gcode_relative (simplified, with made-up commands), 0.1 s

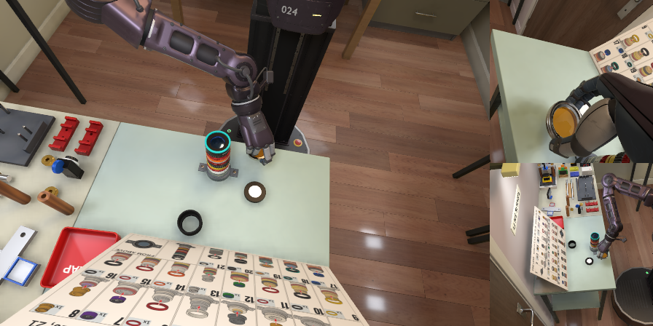R 379 -44 60, 0 0 -100, 77 64 0, 48, tips 13 9 104, 20 69 105, 5 69 105, -8 34 50, -18 34 45. Base. Camera 712 -69 621, -46 0 -89, -16 98 8

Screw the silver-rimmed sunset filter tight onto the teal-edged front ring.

G91 G1 X-0.1 Y0.3 Z24.1 A0.0 B0.0 C0.0 S32.7
M100 (ring) 0.0 -0.1 -1.0
M100 (little) -0.2 0.6 -1.1
